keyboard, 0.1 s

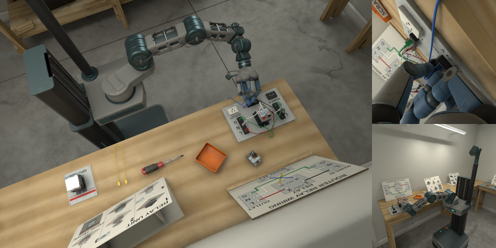R 233 1090 559, 16 45 -88, 96 13 25, 1, tips 0 -13 160, -23 0 98, 0 7 154, 12 0 135. Base. Camera 1996, -7 92 38, 100 7 0

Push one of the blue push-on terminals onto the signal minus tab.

> x1 thumb 0 3 -2
